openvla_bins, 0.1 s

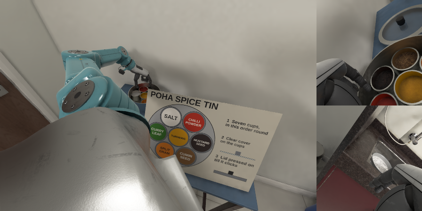R 519 573 -8, 0 71 70, 90 31 -31, 96, tips 15 -12 123, 21 106 124, 4 106 125. L -91 -124 801, 1 73 68, -98 15 -13, 41, tips 14 -9 124, 16 -84 125, 6 -45 63. Base. Head 68 45. Camera 1399, 0 -71 -71

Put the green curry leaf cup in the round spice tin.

128 128 128 128 128 128 255 128 128 128 128 128 128 128 128 128 140 132 118 128 133 133 108 128 128 128 128 128 128 128 128 128 128 128 128 128 128
